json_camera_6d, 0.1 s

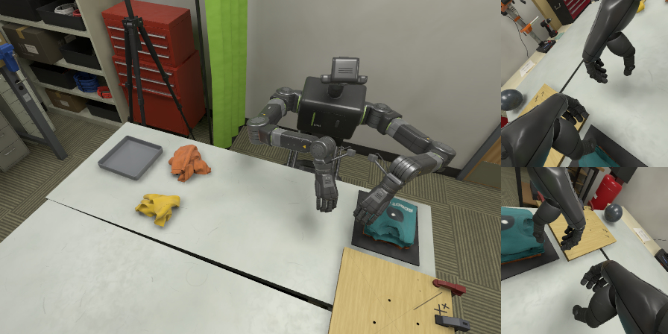R 286 129 1092, 3 58 81, 16 80 -58, 40, tips 15 19 124, 21 74 125, 4 74 125, -13 75 122, -27 77 109. L 414 165 1062, 3 58 81, 77 -53 35, 40, tips 15 -19 124, 21 -74 125, 4 -74 126, -12 -75 122, -27 -77 109. Base. Camera 1026, 2 -68 -73
{"right": {"position": [0.286, 0.129, 1.092], "rotation": [0.987, -0.145, 0.071, 0.159, 0.802, -0.576], "gripper": 0.040, "thumb": [0.015, 0.019, 0.124], "index": [0.021, 0.074, 0.125], "middle": [0.004, 0.074, 0.125], "ring": [-0.013, 0.075, 0.122], "little": [-0.027, 0.077, 0.109]}, "left": {"position": [0.414, 0.165, 1.062], "rotation": [-0.635, -0.620, 0.462, 0.772, -0.529, 0.351], "gripper": 0.040, "thumb": [0.015, -0.019, 0.124], "index": [0.021, -0.074, 0.125], "middle": [0.004, -0.074, 0.126], "ring": [-0.012, -0.075, 0.122], "little": [-0.027, -0.077, 0.109]}, "base": [0.000, 0.000, 0.000]}

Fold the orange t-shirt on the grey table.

{"right": {"position": [0.287, 0.128, 1.092], "rotation": [0.987, -0.146, 0.071, 0.160, 0.802, -0.576], "gripper": 0.040, "thumb": [0.015, 0.019, 0.124], "index": [0.021, 0.075, 0.125], "middle": [0.004, 0.075, 0.125], "ring": [-0.013, 0.075, 0.122], "little": [-0.027, 0.077, 0.109]}, "left": {"position": [0.414, 0.165, 1.062], "rotation": [-0.635, -0.620, 0.461, 0.772, -0.530, 0.351], "gripper": 0.040, "thumb": [0.015, -0.020, 0.124], "index": [0.021, -0.074, 0.126], "middle": [0.004, -0.074, 0.126], "ring": [-0.012, -0.075, 0.122], "little": [-0.027, -0.077, 0.109]}, "base": [-0.006, -0.060, -0.006]}
